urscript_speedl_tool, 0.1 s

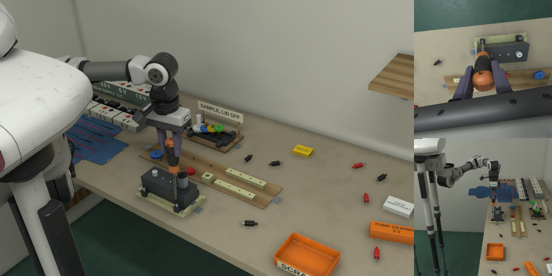R -134 679 997, 0 100 -1, -87 0 49, 31. Camera 892, -3 55 84, 100 6 0

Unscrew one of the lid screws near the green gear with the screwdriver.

speedl(in_tool([-0.002, -0.017, 0.005, 0.06, -0.02, 2.18]), a=5)
rq_move(205)
